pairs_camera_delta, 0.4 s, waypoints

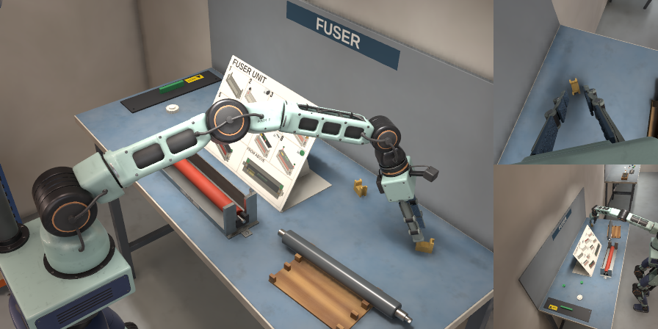R 418 154 1337, 42 79 44, -31 58 -75, 37. Base. Camera 1013, -2 -79 -61

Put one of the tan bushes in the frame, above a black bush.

position x=+17 y=+32 z=+19 rotation rx=-0.1 ry=+0.1 rz=+0.0 | base forward=+0 left=+0 turn_left=+0.0
